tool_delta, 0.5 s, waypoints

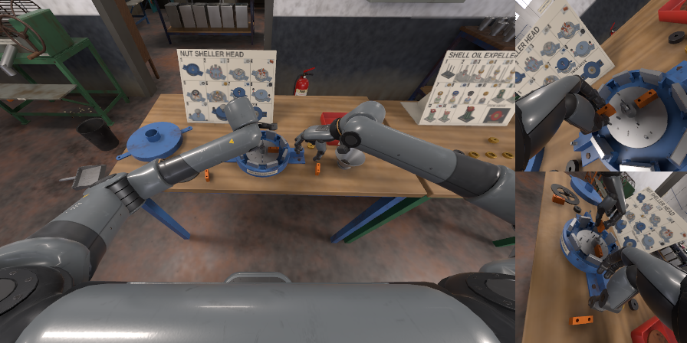R 181 470 417, -1 100 1, -78 -1 63, 49, tips 17 14 123, 26 79 125, 6 80 125, -13 41 67. L -23 469 485, 0 100 1, -4 1 -100, 6, tips 16 -34 123, 24 -56 125, 6 -56 124, -14 -43 57. Base. Head 0 54. Camera 552, 0 81 58, 100 0 0

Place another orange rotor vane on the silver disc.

R492455528501501462501t500500500i500500500m500500500r500500500 L500500516500501500494t504474489i499516494m500513494r500501500 B500500500 E500500
